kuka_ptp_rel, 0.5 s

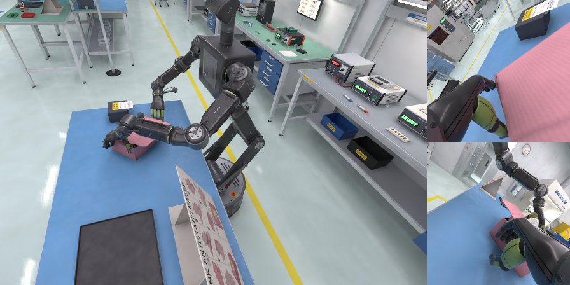R joints 8 50 -37 116 87 -41 -52, 342 -95 39, 11 38 -92, 25 88 39, 40, tips 15 19 124, 21 75 125, 4 75 125, -12 74 121, -25 78 109. L joints 59 26 -65 73 66 -54 -9, 592 79 65, 0 1 -100, -67 74 0, 96, tips 14 8 123, 20 -100 126, 4 -106 125, -13 -106 122, -28 -103 103. Torso joints 450. Base. Camera 556 962 855, -35 -65 -67, -91 41 8

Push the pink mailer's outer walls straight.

R: PTP_REL {A1 8.67, A2 -3.46, A3 -0.66, A4 -10.09, A5 9.33, A6 -11.96, A7 -10.75}
R: GRIP(40.4)
R: SET_ring({ring_x 0.8, ring_y 1.2, ring_z 0.5})
L: PTP_REL {A1 -4.71, A2 8.09, A3 1.38, A4 13.72, A5 -14.66, A6 -2.20, A7 24.57}
L: GRIP(95.5)
L: SET_index({index_x 0.1, index_y -4.4, index_z -2.0})
